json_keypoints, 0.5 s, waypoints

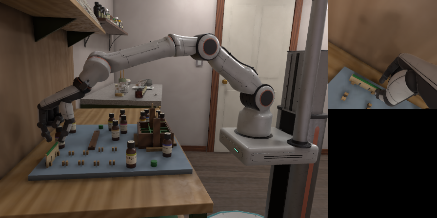R 892 172 88, 7 0 -100, 99 -8 7, 8, tips 22 46 176, 22 88 178, 9 62 105, -14 57 94, -31 55 85. Base. Camera 626 1004 365, -13 -97 -21, -99 13 2
{"arm": {"points": [883.5, 172.4, 207.7, 878.6, 173.0, 87.0, 906.2, 170.9, 89.0], "thumb": [21.7, 45.8, 176.3], "index": [22.2, 87.5, 178.2], "middle": [8.6, 62.1, 105.4], "ring": [-13.9, 57.0, 93.9], "little": [-30.6, 55.0, 84.7]}, "base": [0.0, 0.0, 0.000]}

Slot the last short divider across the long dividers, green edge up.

{"arm": {"points": [882.8, 172.5, 187.7, 881.4, 172.8, 67.3, 901.7, 171.0, 68.8], "thumb": [21.3, 52.3, 176.3], "index": [22.8, 78.6, 178.4], "middle": [8.6, 62.1, 105.5], "little": [-30.3, 54.9, 84.8]}, "base": [-0.1, 0.1, 0.000]}
